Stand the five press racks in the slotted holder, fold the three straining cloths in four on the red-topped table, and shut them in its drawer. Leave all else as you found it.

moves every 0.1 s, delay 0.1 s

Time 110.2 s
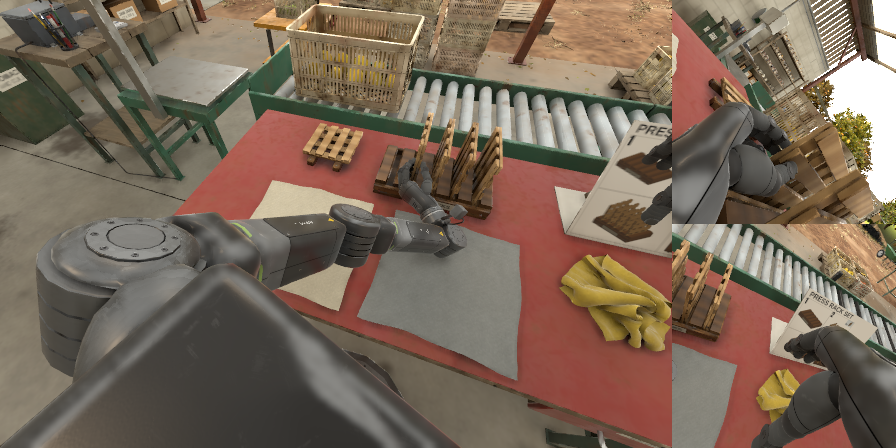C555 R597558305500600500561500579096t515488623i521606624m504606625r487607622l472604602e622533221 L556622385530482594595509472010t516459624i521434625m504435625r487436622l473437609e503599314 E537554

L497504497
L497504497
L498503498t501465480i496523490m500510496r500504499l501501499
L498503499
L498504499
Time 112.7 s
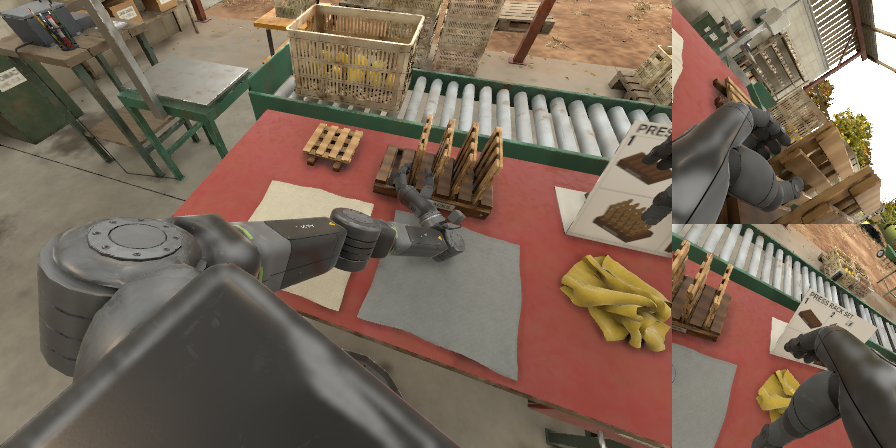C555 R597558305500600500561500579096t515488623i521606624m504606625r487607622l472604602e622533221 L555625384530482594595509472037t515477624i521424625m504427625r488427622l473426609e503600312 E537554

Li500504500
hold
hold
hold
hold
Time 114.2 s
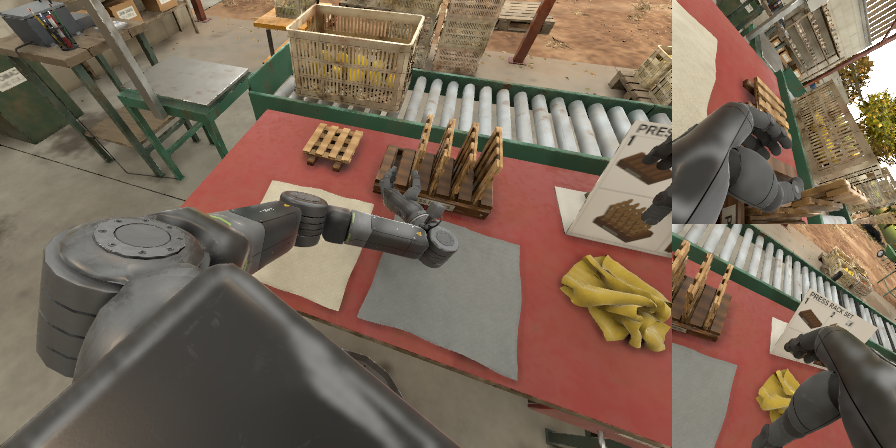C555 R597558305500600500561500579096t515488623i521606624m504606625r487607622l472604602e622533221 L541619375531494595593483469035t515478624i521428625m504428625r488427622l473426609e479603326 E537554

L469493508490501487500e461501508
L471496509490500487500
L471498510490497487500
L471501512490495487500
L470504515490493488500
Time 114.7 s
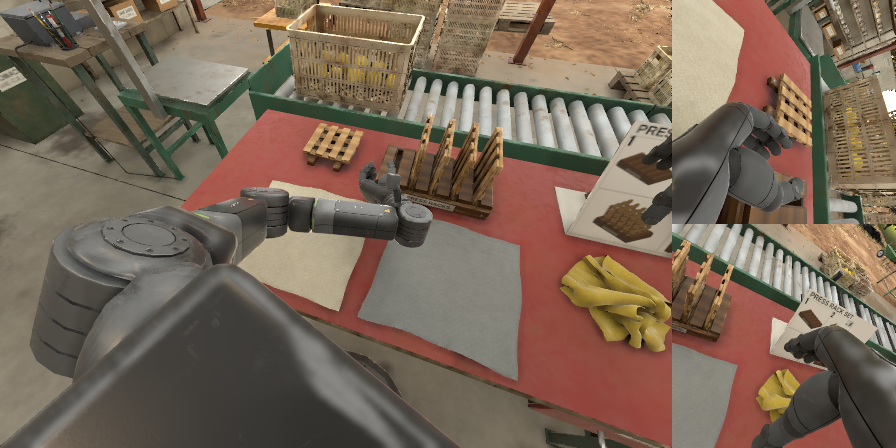C555 R597558305500600500561500579096t515488623i521606624m504606625r487607622l472604602e622533221 L526617380530504595587457475035t515478624i521428625m504428625r488427622l473426609e461603331 E537554

L469505518490493488500
L469506519490493488500
L468507520490493487500
L468509521490493487500
L470509521490494488500
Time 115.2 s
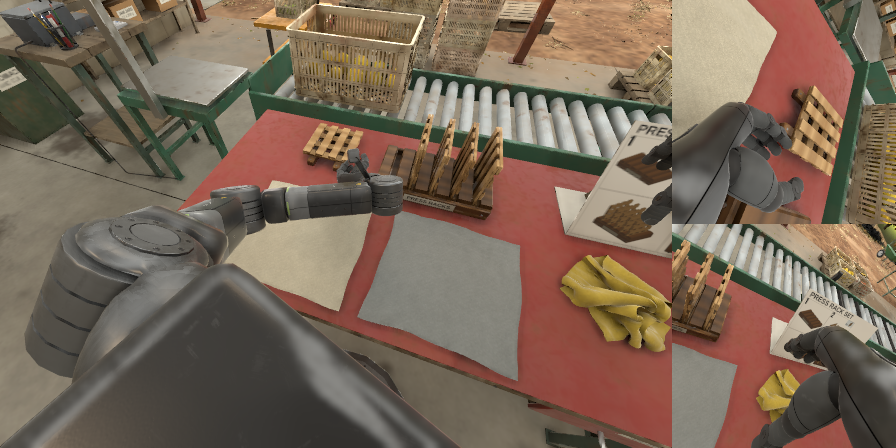C555 R597558305500600500561500579096t515488623i521606624m504606625r487607622l472604602e622533221 L510622390520516597576436495035t515478624i521428625m504428625r488427622l473426609e448602331 E537554

L472510521490494488500
L473510521490493488500
L476510519490493488500
L478510518490494488500
L481511517488495489500
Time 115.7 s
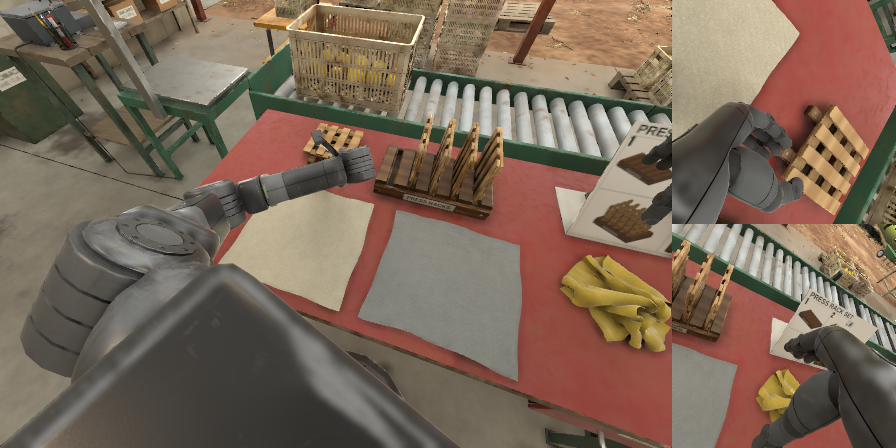C555 R597558305500600500561500579096t515488623i521606624m504606625r487607622l472604602e622533221 L496628401514530594560422516035t515478624i521428625m504428625r488427622l473426609e438599331 E537554

L482510517487496490500
L484510517487497490500
L484512517486497489500
L485513517486497489500
L487514517487497490500
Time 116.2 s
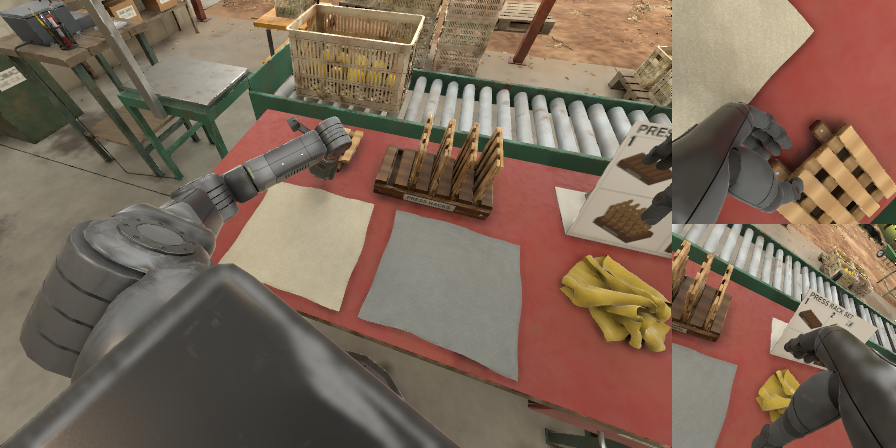C555 R597558305500600500561500579096t515488623i521606624m504606625r487607622l472604602e623533221 L487635410515549586543418539035t515478624i521428625m504428625r488427622l473426609e433596332 E537554

L488515516487498490500
L490515515487498490500
L493512513489498492500
L496509508492498494500
L498503504496499497500
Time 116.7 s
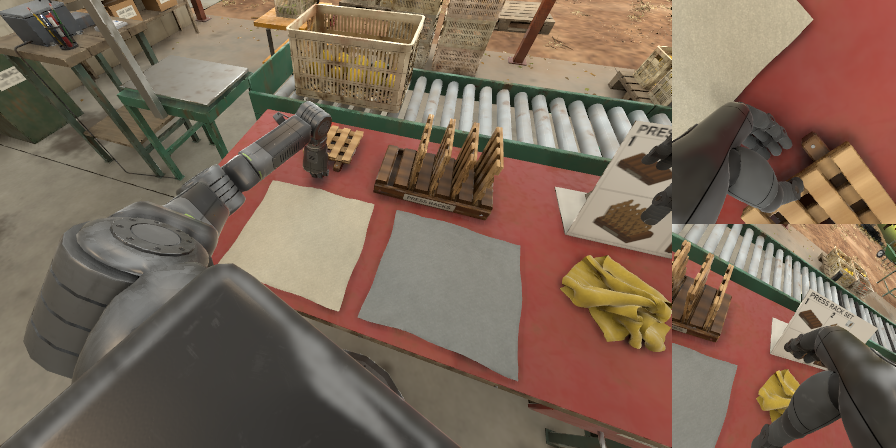C555 R597558305500600500561500579096t515488623i521606624m504606625r487607622l472604602e623533221 L483644417521563574528423558035t515478624i521428625m504428625r488427622l473426609e437594334 E537554

L499500500
hold
hold
hold
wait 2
L501498498
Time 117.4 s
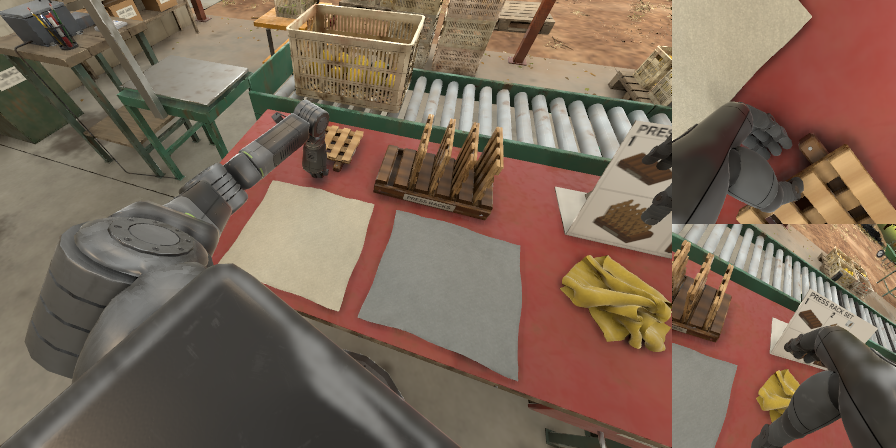C555 R597558305500600500561500579096t515488623i521606624m504606625r487607622l472604602e623533221 L482645418521565573526424560035t515478624i521428625m504428625r488427622l473426609e438594335 E537554

hold
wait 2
L500498500
L501499502
L502499504
L502499504
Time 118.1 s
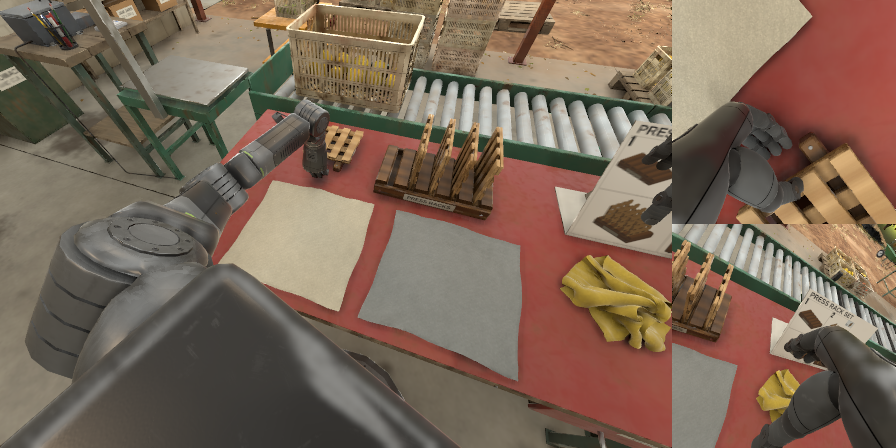C555 R597558305500600500561500579096t515488623i521606624m504606625r487607622l472604602e623533221 L483644419521565573526424560035t515478624i521428625m504428625r488427622l473426609e439594335 E537554

L502499505
L502499505
L502499505
L502499504
L502499504
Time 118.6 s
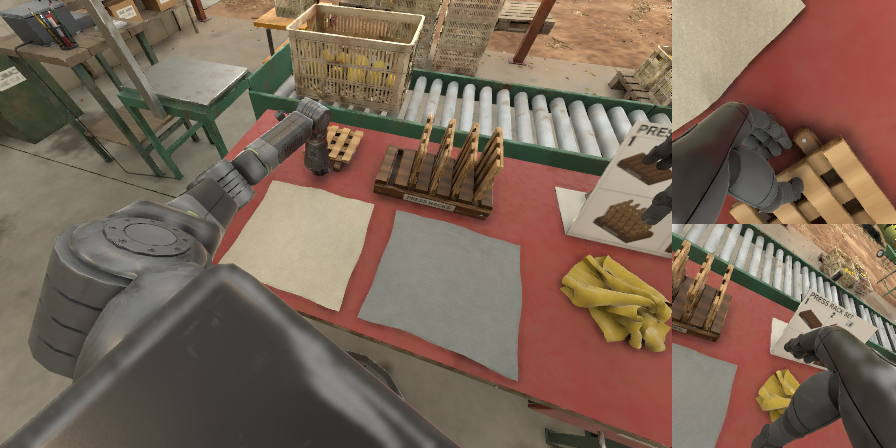C555 R597558305500600500561500579096t515488623i521606624m504606625r487607622l472604602e622533221 L484645422521565573526424560035t515478624i521428625m504428625r488427622l473426609e442593337 E537554

L502498505
L502499505
L502498505
L502498504
L502499504
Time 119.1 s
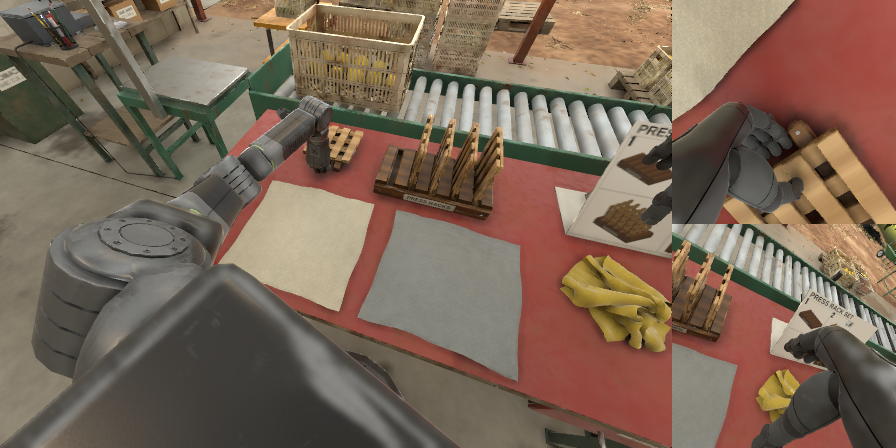C555 R597558305500600500561500579096t515488623i521606624m504606625r487607622l472604602e622533221 L485645424521565573526424560034t515478624i521428625m504428625r488427622l473426609e445592338 E537554

L502499504
L502498505
L502498505
L502499505
L502499504
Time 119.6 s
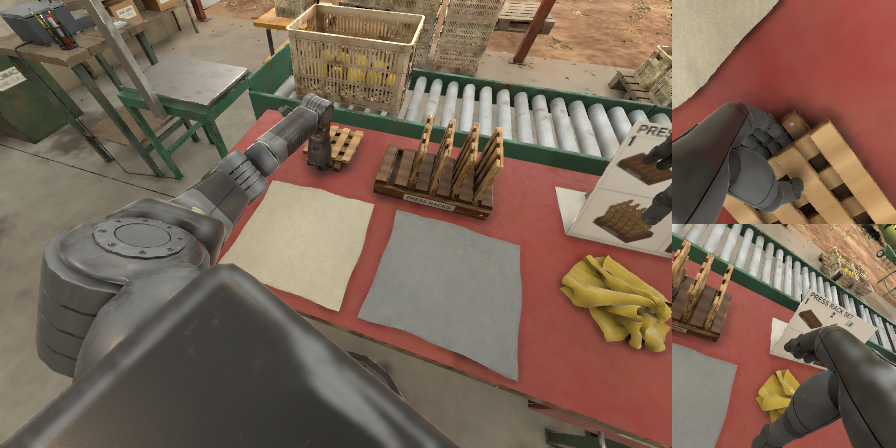C555 R597558305500600500561500579096t515488623i521606624m504606625r487607622l472604602e622533221 L486645427521565573526424560035t515478624i521428625m504428625r488427622l473426609e449590339 E537554

L502498503
hold
hold
hold
hold
L499497499501500499500t500499500m500501500r500501500l500501500
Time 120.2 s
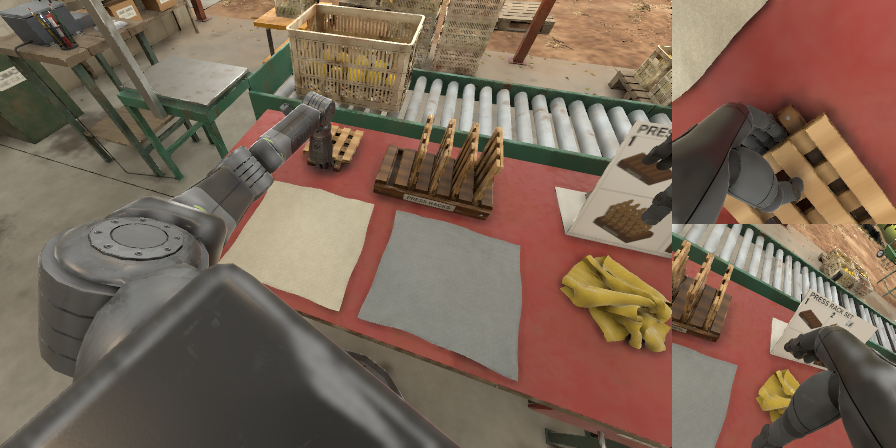C555 R597558305500600500561500579096t515488623i521606624m504606625r487607622l472604602e622533221 L486645429521565573526424560035t515478624i521428625m504428625r488427622l472426609e451589340 E537554

L499495499502500498500t500497500i500501500
L499494499504500498500t500492499i500503500m500502500
L500492498506501497500t501488497i500506499m500503499r500505500
L499493497507501497500t500502500i500501500m500500501r500501500
L499492497508500496500m500499500
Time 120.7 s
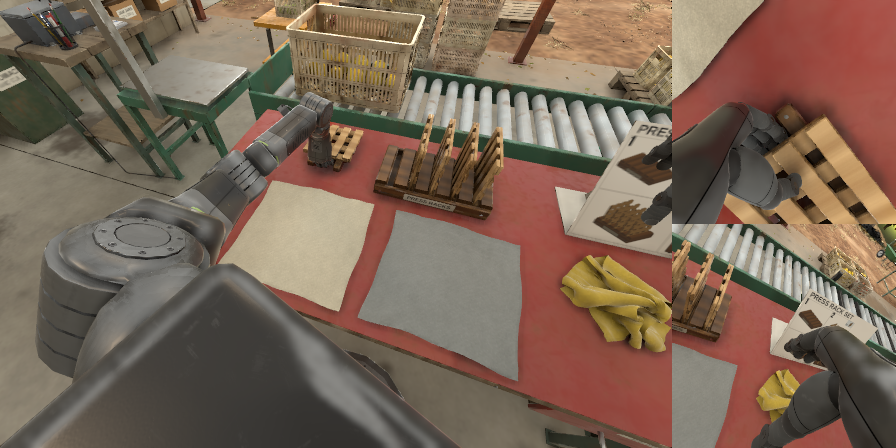C555 R597558305500600500561500579096t515488623i521606624m504606625r487607622l472604602e622533221 L486643429524560576524420556026t515471623i521430625m504430625r488429622l472426609e447591339 E537554

L499493498508500496500i500498501r500498500
L499493498508500496500m500499500e486509491
L499494497508501496500
L500493497508501496500
L499493497508500496500
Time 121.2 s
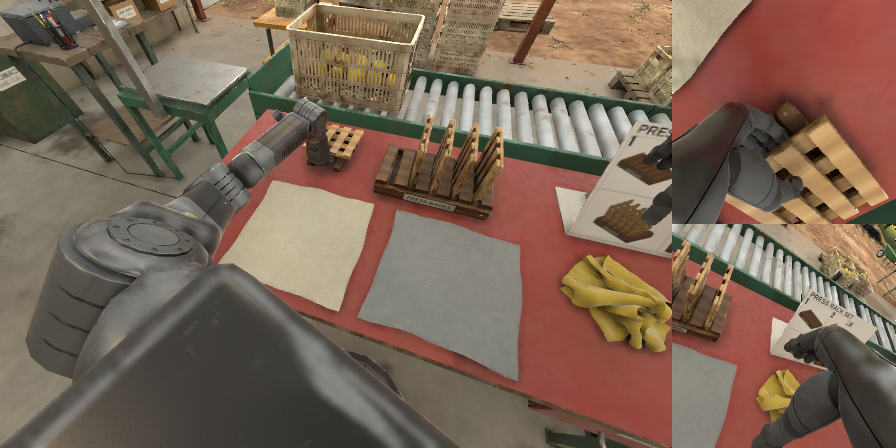C555 R597558305500600500561500579096t515488623i521606624m504606625r487607622l472604602e623533221 L486640429528548583518412544033t515477624i521429626m504429625r488428622l472426609e439595335 E537554

L499494497508500496500
L499495496508500496500i500501499
L499494497508501496500
L499495497508501496500
L499496497508501496500
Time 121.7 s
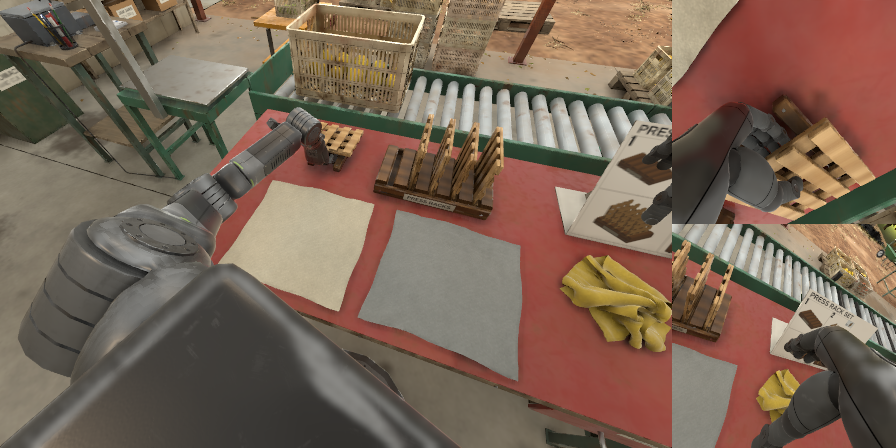C555 R597558305500600500561500579096t515488623i521606624m504606625r487607622l472604602e623533221 L486637428531533589512406531033t515477624i521429625m504429625r488428622l472426609e432597330 E537554

L499497496507500497500
L500496497505500498500
L501497498503500498500i500501500
Lm500501500
hold
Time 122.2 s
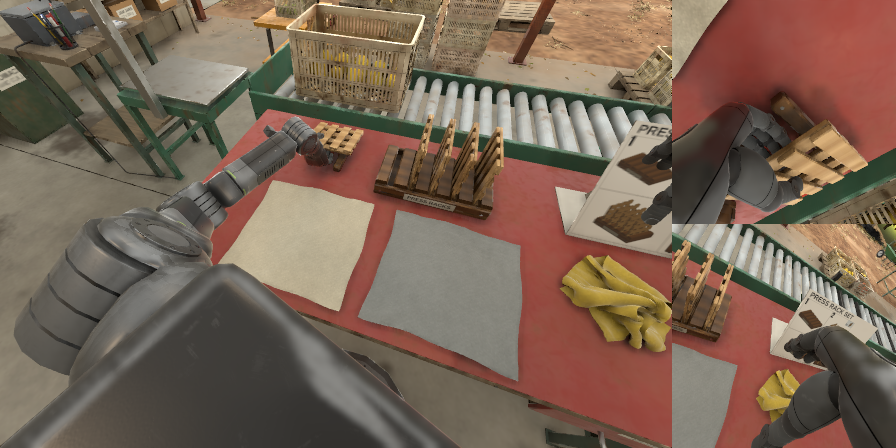C555 R597558305500600500561500579096t515488623i521606624m504606625r487607622l472604602e623533221 L485636427533523592507403521033t515477624i521429625m504429625r488428622l472426609e428599327 E537554

Li500502500
hold
Lt500496500i500499500r500505500l500505500
hold
Lt500496500r500502500l500505500
Lt500497500r500499500l500505500
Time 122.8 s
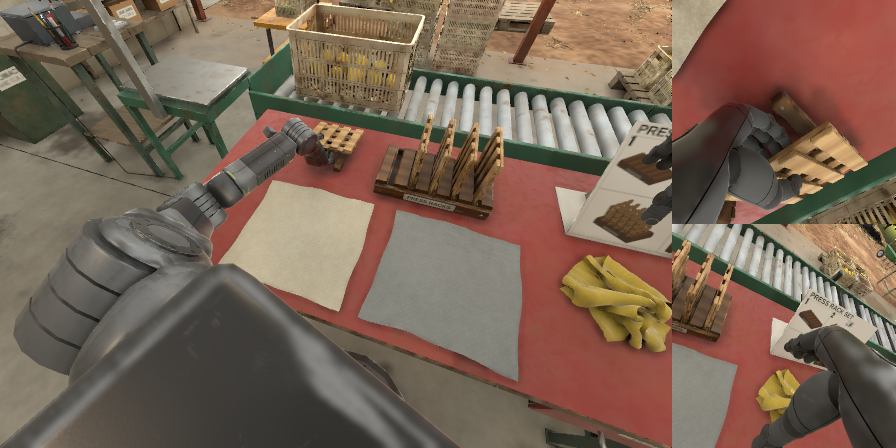C555 R597558305500600500561500579096t515488623i521606624m504606625r487607622l472604602e623533221 L485636427533522592507403521030t515474624i521428625m504429626r488431622l472431609e428599327 E537554

Lt500497500l500505500
Lt500497500l500505500
Lt500497500l500505500
Lt500497500l500505500
Lt500497500l500506500
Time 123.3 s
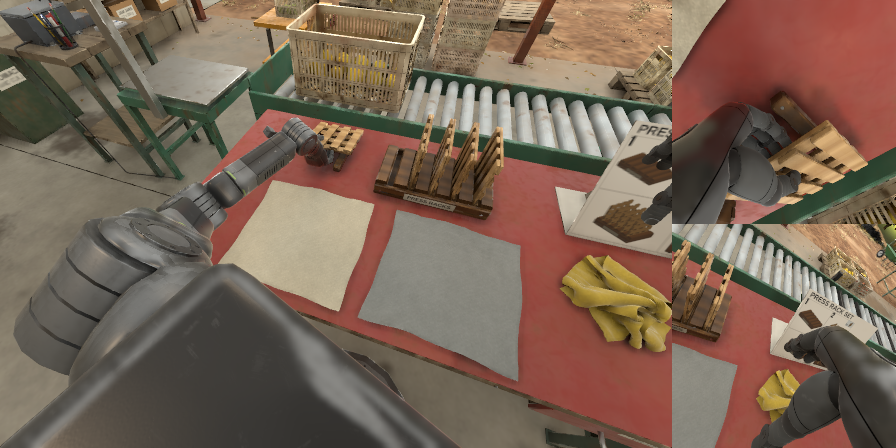C555 R597558305500600500561500579096t515488623i521606624m504606625r487607622l472604602e623533221 L485636427533522592507403521026t515469624i521428625m504429626r488429622l472438609e428599327 E537554

Lt500497500l500506500
Lt500497500l500506500
hold
Lt499497500l500503500
hold
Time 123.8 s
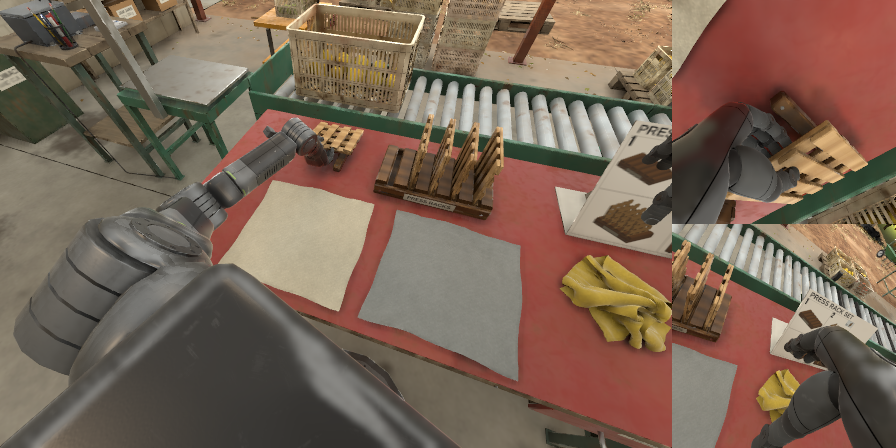C555 R597558305500600500561500579096t515488623i521606624m504606625r487607622l472604602e623533221 L485636427533522592507403521022t516465624i521428625m504429626r488429622l472446609e428599327 E537554

Lt500497500
Lt500497500
Lt500497500
Lt500497500
Lt500497500
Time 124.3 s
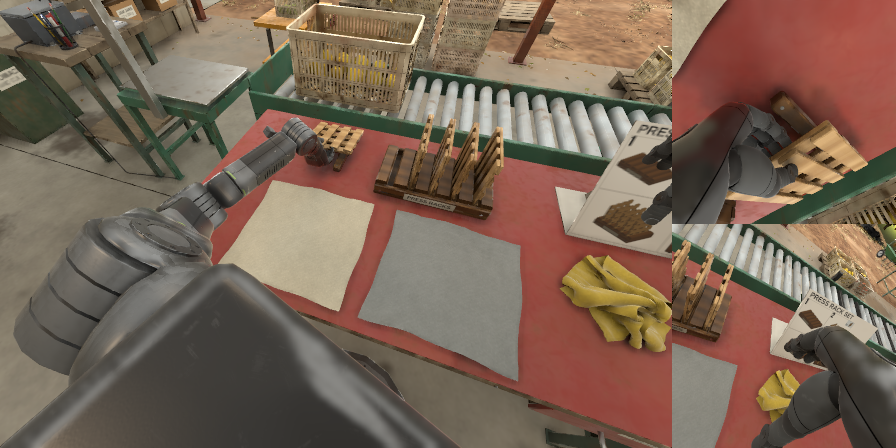C555 R597558305500600500561500579096t515488623i521606624m504606625r487607622l472604602e623533221 L485636427533522592507403521018t515461624i521428625m504429626r488429622l472447609e428599327 E537554

Lt500497500
Lt500497500
Lt501490496i500506499m500504499r500503499l500485500
Lt503475487i499515496m500509497r500505499
Lt506463476i499523493m501514495r500507498
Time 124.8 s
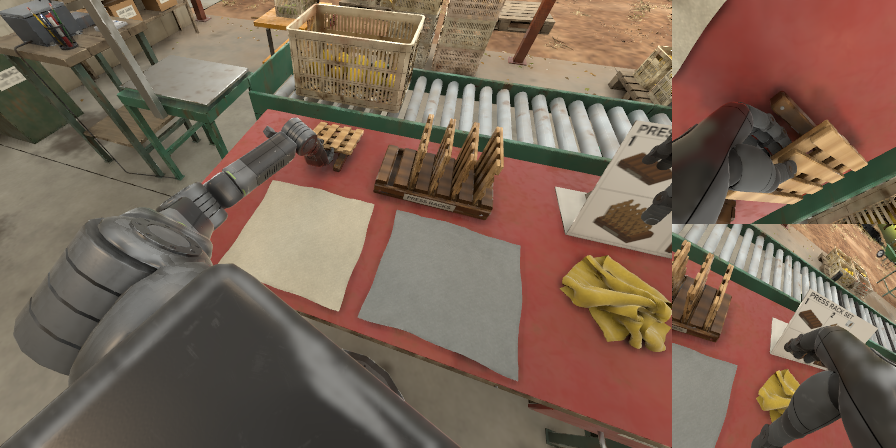C555 R597558305500600500561500579096t515488623i521606624m504606625r487607622l472604602e623533221 L485636427533522592507403521012t515457624i521429625m504429626r487429622l472440610e428599327 E537554

Lt506464476r501507498
Li499523493m501514495r501507498
hold
Lt504466478i500524492
hold
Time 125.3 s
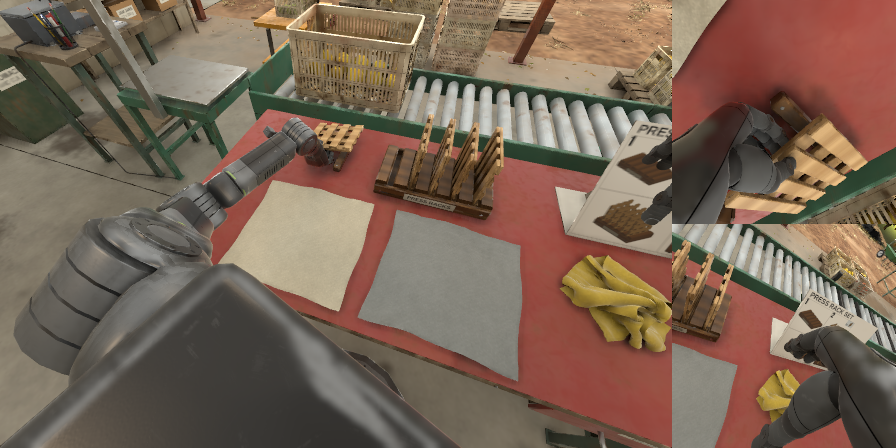C555 R597558305500600500561500579096t515488623i521606624m504606625r487607622l472604602e623533221 L485636427533522592507403521009t517454622i520429625m504430625r488432621l472432610e428599327 E537554

hold
L500489497503500499500
L500480496506500499500t502467478
L500470492510500500500
L502464489513500503500e489500493
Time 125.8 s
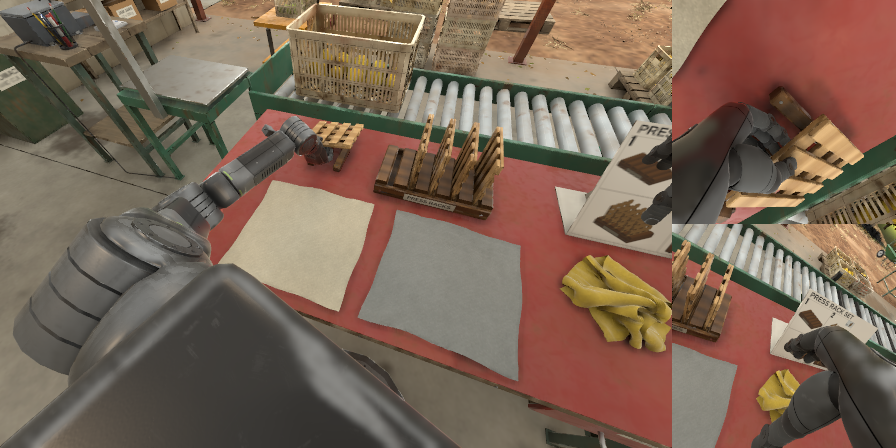C555 R597558305500600500561500579096t515488623i521606624m504606625r487607622l472604602e623533221 L485631426533518593507402516009t517455623i522430625m504431625r488432621l472432610e426598327 E537554

L505462486514500507500e493501495
L509463483513499511500e499502498
L512468481513499513500
L514472481513499514500
L515478481512499515500
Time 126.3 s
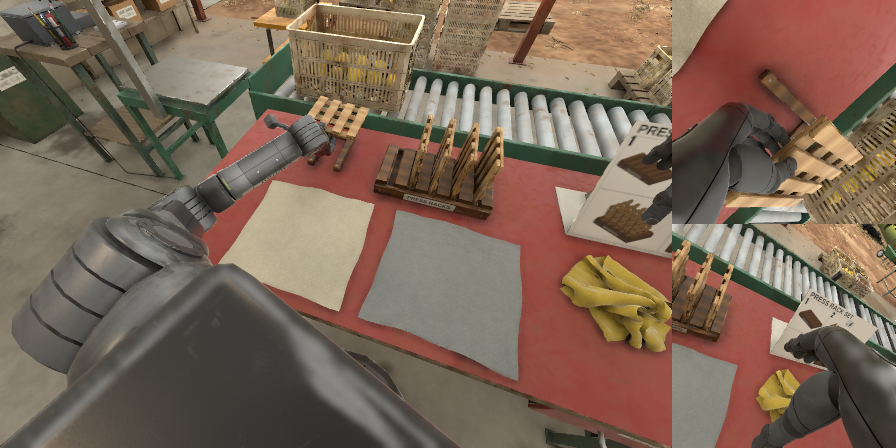C555 R597558305500600500561500579096t515488623i521606624m504606625r487607622l472604602e623533221 L489614419531502595523403494009t517455623i522430625m504431625r488433621l472432609e423599325 E537554

L515482482510499515500
L515485483509499516500
L514486484508498516500t501466478m500512496
L514487484508498516500
L515488484508499517500
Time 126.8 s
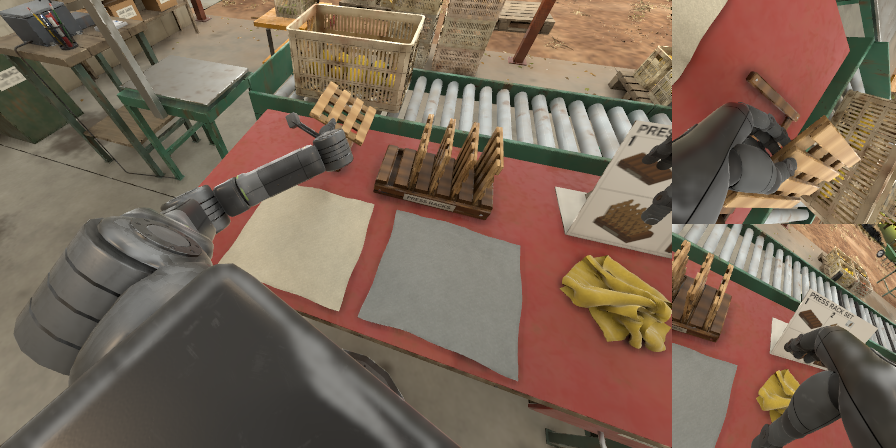C555 R597558305500600500561500579096t515488623i521606624m504606625r487607622l472604602e622533221 L496606411530496595550415481009t517455623i522430625m504431625r488433621l472432609e429600327 E537554

L516489484508499517500
L517490484508498516500
L518492485508498516500
L519494486508498517500
L520495487508498517500
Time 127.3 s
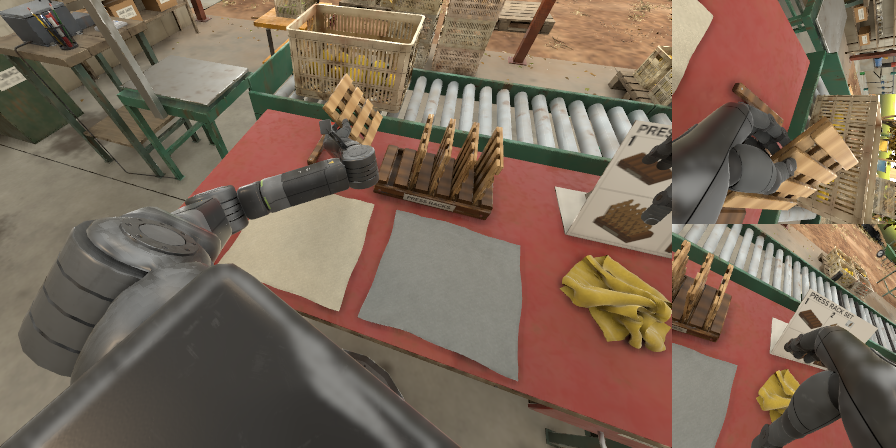C555 R597558305500600500561500579096t515488623i521606624m504606625r487607622l472604602e622533221 L505601403529492595573437473009t517455623i522430625m504431625r488433621l472432609e438601329 E537554

L522496487508498517500
L527497487508499517500
L531498486508499516500t500466479
L535499485508499516500
L538500485508498516500
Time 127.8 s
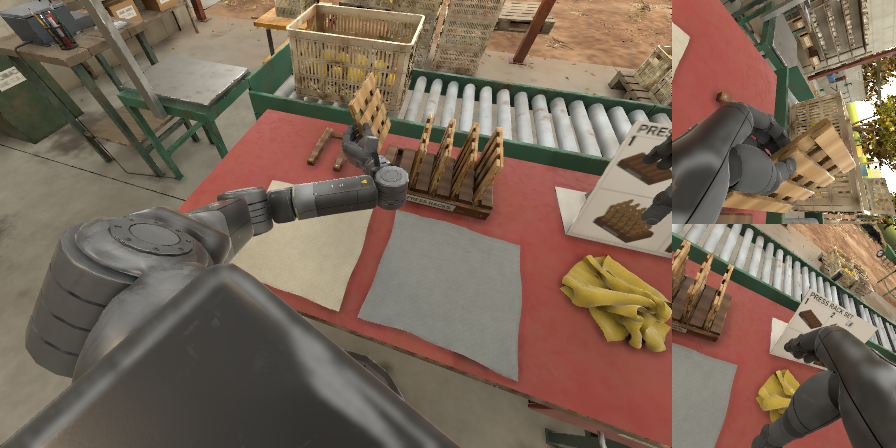C555 R597558305500600500561500579096t515488623i521606624m504606625r487607622l472604602e622532221 L518600397530489595588466468009t516455623i522430625m504431625r488433621l472432609e451603331 E537554

L539500485508498517500
L537499486508499517500
L532500487508499516500
L527502489508499516500
L519509493506499513500e522497496
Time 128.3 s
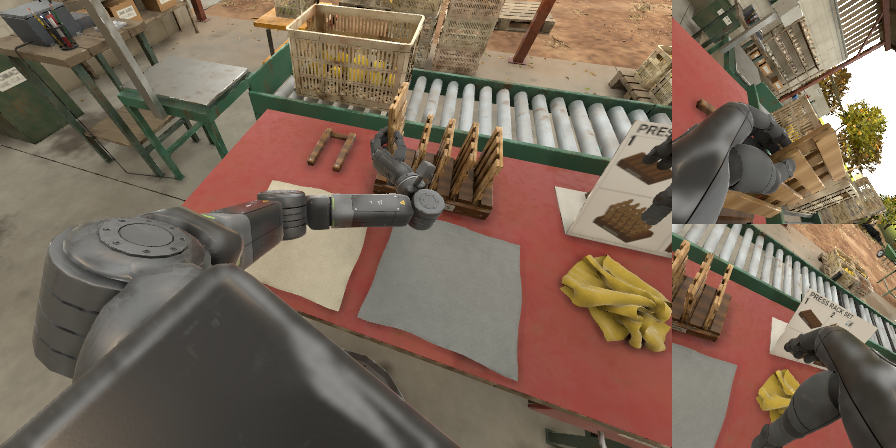C555 R597558305500600500561500579096t515488623i521606624m504606625r487607622l472604602e622532221 L537601390531485594595498469010t515455623i522430625m503431625r488432621l472432609e470603329 E537554

L512517495504499509500e517500495
L506523497503499505500
L502524498502500503500
L500515499
hold
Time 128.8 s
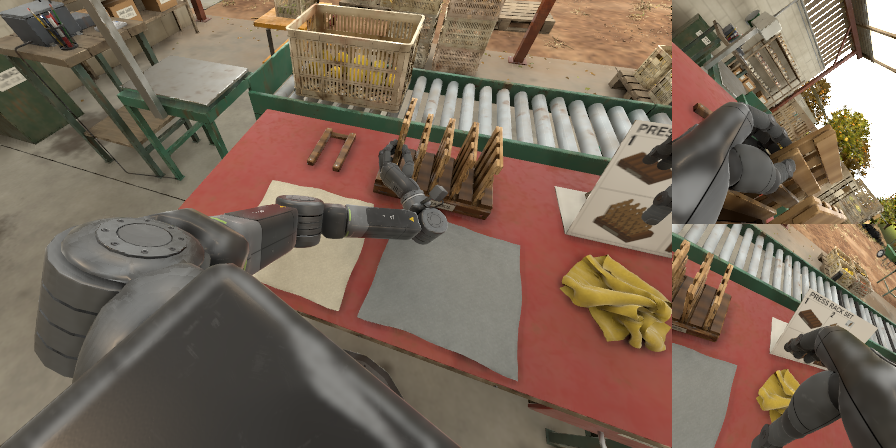C555 R597558305500600500561500579096t515488623i521606624m504606625r487607622l472604602e622532221 L542611388532483593595512470010t515456623i522430625m503431625r488432621l472432610e478604326 E537554

hold
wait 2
L499499500
L498499501
hold
hold
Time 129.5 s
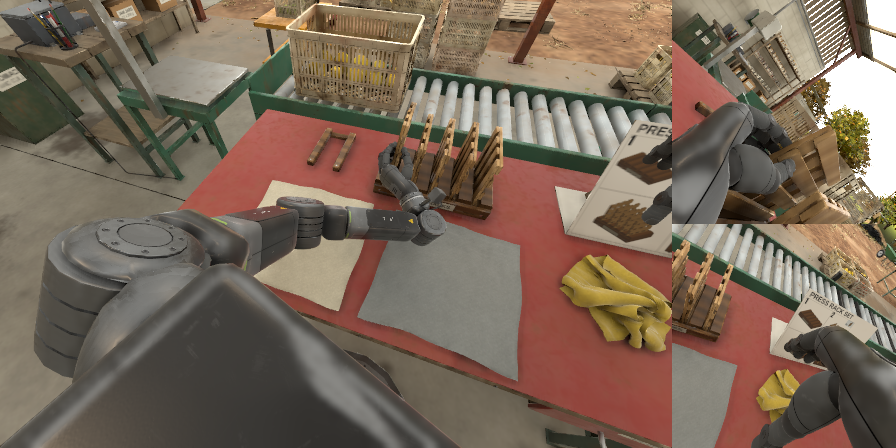C555 R597558305500600500561500579096t515488623i521606624m504606625r487607622l472604602e622532221 L542612388532484593595512470010t514456623i522430625m503431625r488432621l472432610e478604325 E537554

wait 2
L499500500
L499501501500499499500t504466479m501512496r500504500
L499502502
L500503502
L500503502
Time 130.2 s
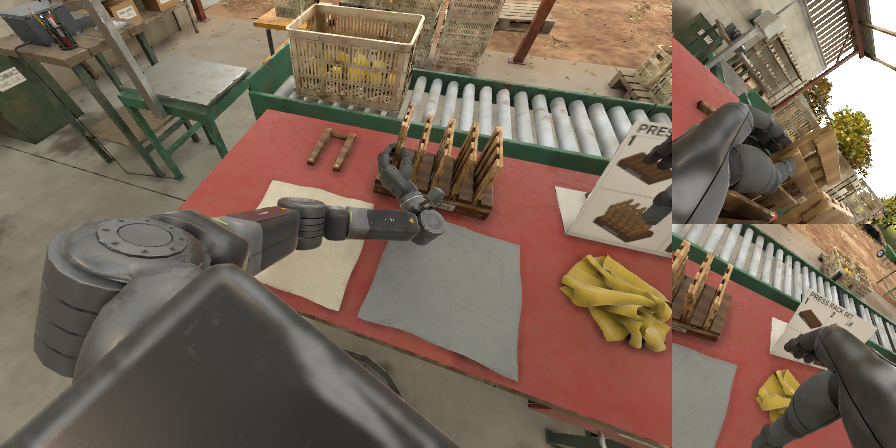C555 R597558305500600500561500579096t515488623i521606624m504606625r487607622l472604602e622532221 L541613389531484594595511470010t515455623i522430625m504432625r488432622l472432609e479604325 E537554

L500503502500499499500i499524492r500505499
L499503503
L499504502500500498500
L500504502
L500504502
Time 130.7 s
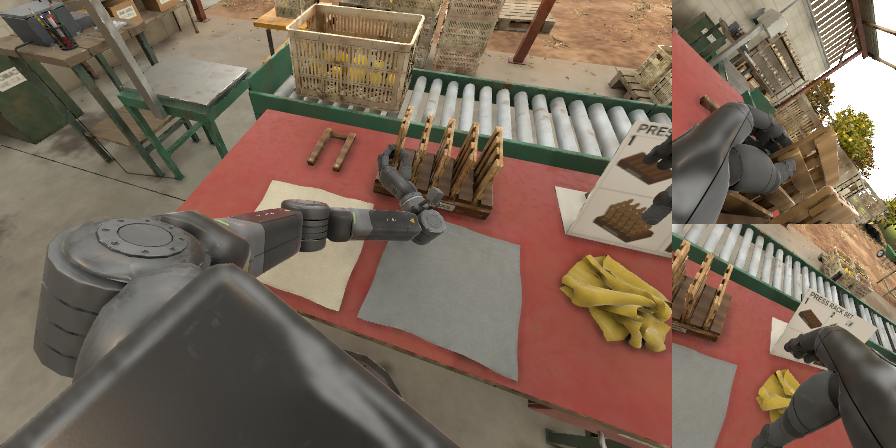C555 R597558305500600500561500579096t515488623i521606624m504606625r487607622l472604602e622532221 L542615391530484594595509471010t515456623i522431625m504432625r487433622l472432609e481605324 E537554

L500503502
L499503501
L499504500
L499505500
L499505499
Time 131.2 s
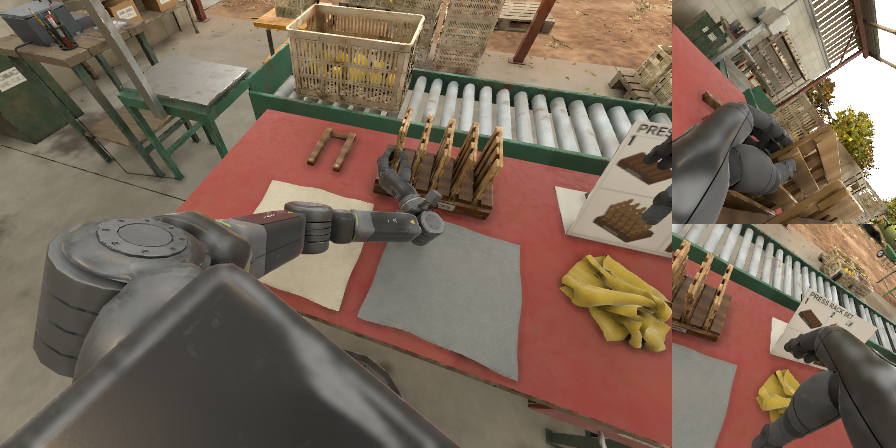C555 R597558305500600500561500579096t515488623i521606624m504606625r487607622l472604602e622532221 L542618392530483594595509471010t515456623i522431625m504432625r487433622l472432610e483605323 E537554

L499504498500499500500i498524491r501506498
L498504497
L498504497
L498504497
L498504497
